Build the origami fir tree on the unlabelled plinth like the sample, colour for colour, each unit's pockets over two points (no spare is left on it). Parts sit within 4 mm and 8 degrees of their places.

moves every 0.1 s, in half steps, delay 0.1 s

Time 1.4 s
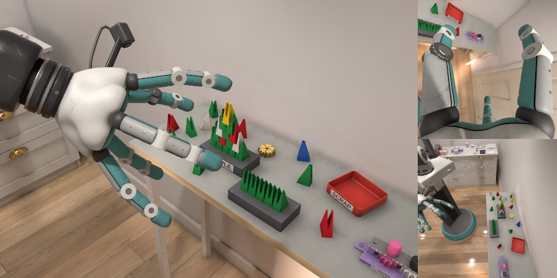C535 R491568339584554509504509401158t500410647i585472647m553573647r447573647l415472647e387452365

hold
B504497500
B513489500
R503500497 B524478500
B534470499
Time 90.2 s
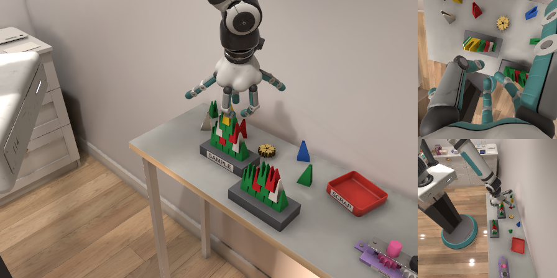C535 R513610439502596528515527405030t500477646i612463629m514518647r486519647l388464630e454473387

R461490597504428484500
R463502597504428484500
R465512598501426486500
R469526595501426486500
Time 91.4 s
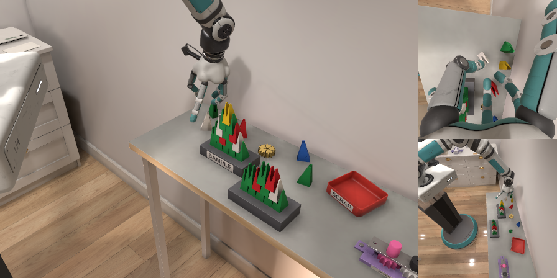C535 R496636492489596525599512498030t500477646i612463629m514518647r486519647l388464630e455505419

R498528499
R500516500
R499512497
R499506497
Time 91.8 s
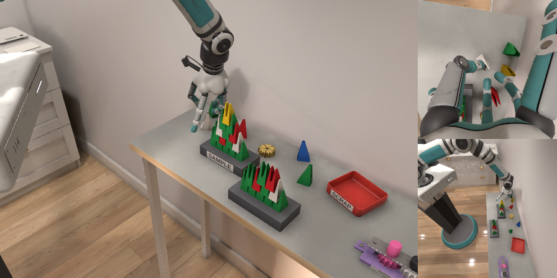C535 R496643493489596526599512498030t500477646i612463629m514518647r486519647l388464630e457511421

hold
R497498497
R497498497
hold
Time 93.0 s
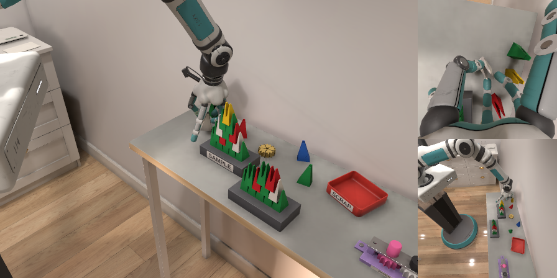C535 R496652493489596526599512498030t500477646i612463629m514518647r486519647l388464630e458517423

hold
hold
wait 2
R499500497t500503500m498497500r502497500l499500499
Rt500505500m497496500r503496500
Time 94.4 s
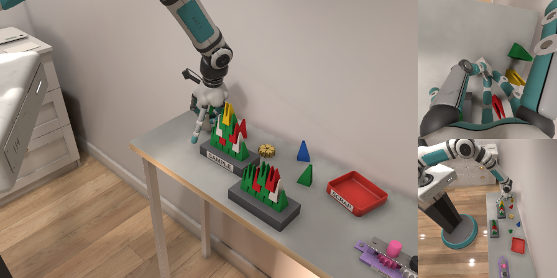C535 R496653494489596526599512498016t500483647i612463629m508512648r491513647l389464631e458518423

R494468489t500507497i494502505l507502506
R488458482t500505498i494502505m500497499r500499500
R483442467500496494500i494502505l504502503
R478430452501490487500i494502504r499498500l501501501
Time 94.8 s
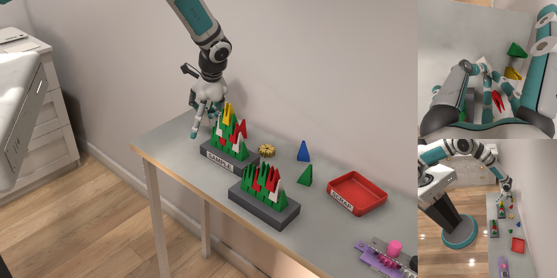C535 R495647492490596526599511498014t500485646i606465635m508512647r492512646l394465635e457511422

R478424442501472477500i495502504m500496498r500497499
R480422436500452468500l501500500
R486428438497440464500i497501502m499495498l501500500
R491438442493436463500t500506497m499495498r500496499l501500501
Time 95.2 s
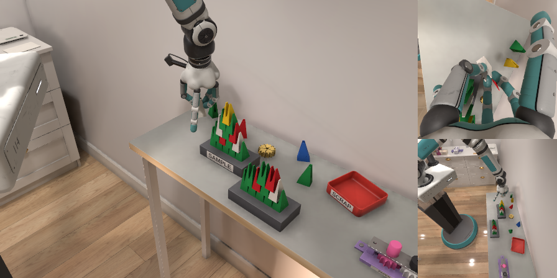C535 R491631480501596527598494519014t500485646i601467639m508512647r491512646l396466637e450490414

R498448445491434464500l505501503
R501454449488432465500i497501502l506502504
R504456448483432467500i496501502m499495498l504501503
R504456446480434468500l504501502
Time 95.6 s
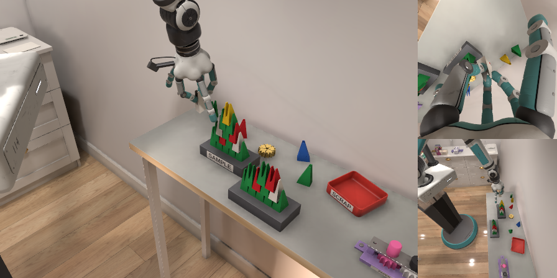C535 R491619468515596525571472565013t500485646i598468641m508512647r491512646l400467640e443477405

R509460445478434470500
R511464446475434471500m500495498l501501500
R515466446474434474500l502501501
R517468447471432476500l503501501
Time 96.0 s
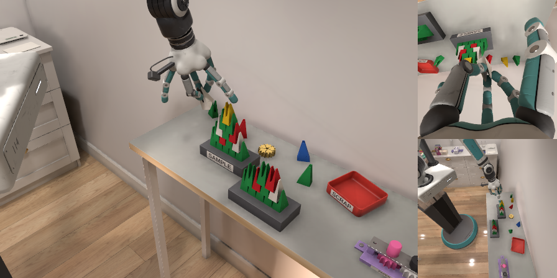C535 R493610456526595520522474594013t500485646i594469643m508512647r491512646l404469642e438468398

R520474445470432479500
R523476447469434481500
R525480448465434484500
R525484448464434488500
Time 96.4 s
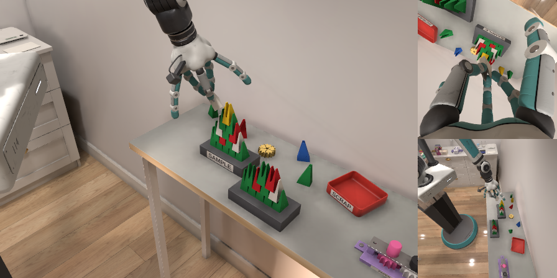C535 R498604444533593514468497595013t500485646i594469643m508512647r491512646l407470643e435464391

R529488449465434490500
R531492450464432492500
R530496452465432497500
R531500454466432499500
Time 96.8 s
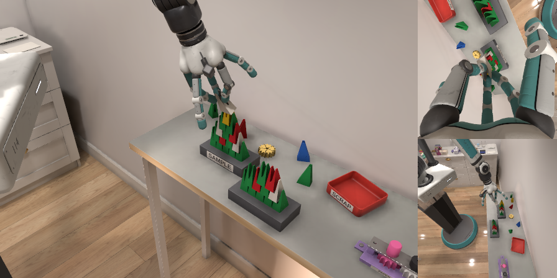C535 R505602433535593506426524563013t500485646i594469643m508511647r491512646l407470643e436463387

R532504457465430501500
R530508458467430502500
R528510462468430504500
R528512462467430506500
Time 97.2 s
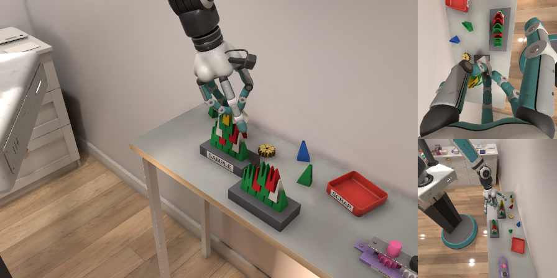C535 R512604423533594500406533509013t500485646i594469643m508511647r491512646l407470643e441464386

R529516464469430507500i499500500m500494498r499497499
R529522466473432509500
R528524468475438507500
R524526471480448507500
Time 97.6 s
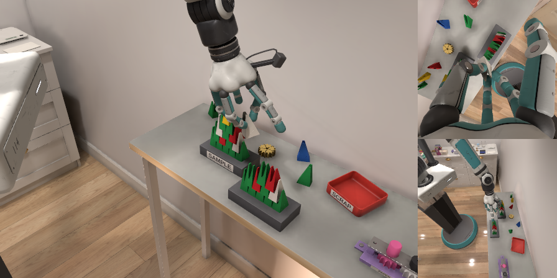C535 R519608416529596494415523453013t500485646i593469643m509511647r491512646l407470643e447468385

R520526478487462506500
R513524484492476503500
R506518490496488500500
R501512492t500505498i502500499m500497499r498498500l498500500
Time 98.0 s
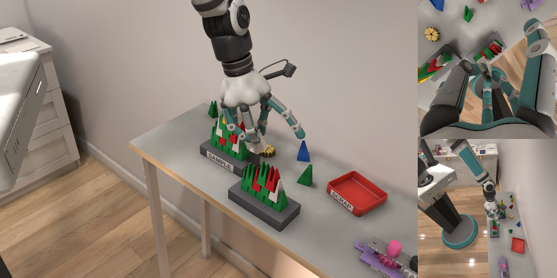C535 R523614411527596491432512427013t500485646i593469643m509511647r491512646l407470643e453472386

R500508496i504499498l496499498
R499504497500500500500i505499498m500496498l496499498
Rt500505497m500496498l496499498
R499500497i503499499r500499499
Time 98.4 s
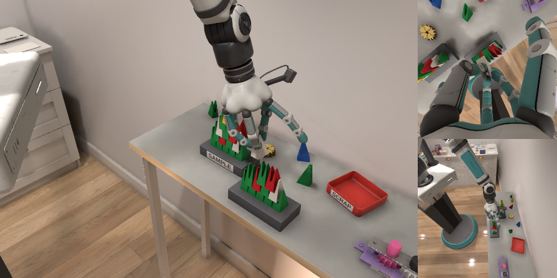C535 R524616410527596491434512426014t500485647i596469641m509511647r490511647l404469641e455474386

Rt500503499m497499499r503497498
R499498497t500501500r504497498
R499496497i501500499m498501500l500500499
R495490496503506499500i502500498l499499499
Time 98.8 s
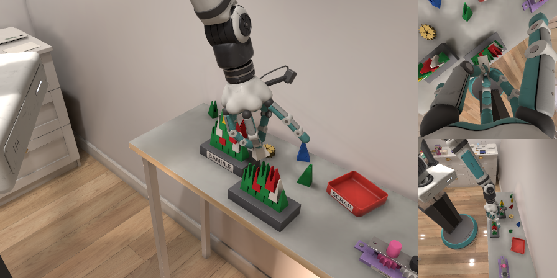C535 R524617410527596491434512426010t500488645i599468640m508508645r489512647l401468640e455474386

R491482496504514500500l498499499
R488472508510526497500i501499499m498499499
R487468523517540494500r503497498
R484468539524554494500t500502499i499500501r504497498
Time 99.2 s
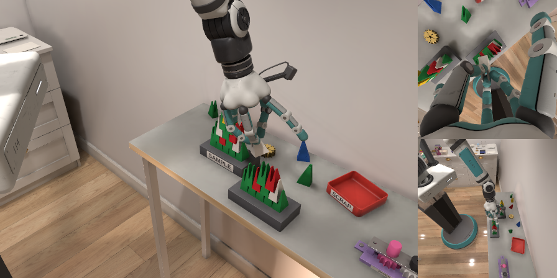C535 R523613411527596492426515435010t500488646i601468639m508509645r490512647l399467639e453472386

R484470550530566495500i498501501
R489472556532570496500t500503498i497501502m498498498r505496497l501500500
R487478559534570496500i496502503l501501501
R487482566535570499500i496501503l502501501
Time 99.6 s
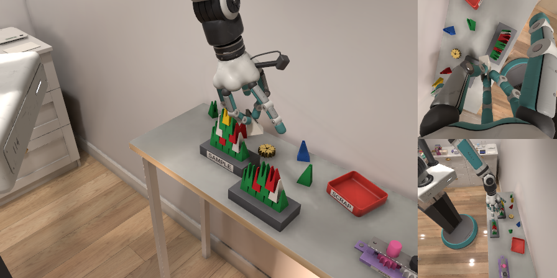C535 R520607422529596499406528480010t500488646i599468640m508508645r491512647l399467639e447468387

R488482573536570501500t500503499i496501502m497499499l504501502
R489486577535570505500l503501501
R486492578534570507500l503501502
R487496581533570509500i499500500m497498499l503501502
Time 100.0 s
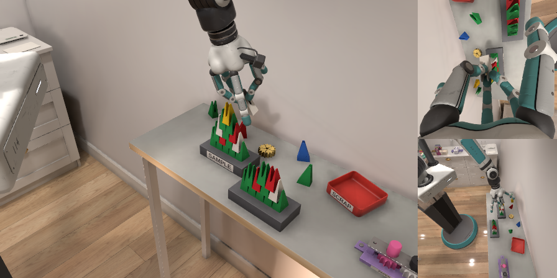C535 R517603439530595508411524539009t500488646i594469643m508508645r491512647l403469641e445469391

R486498583533570513500
R486502583533570515500
R487506581529570518500
R486510578527570519500
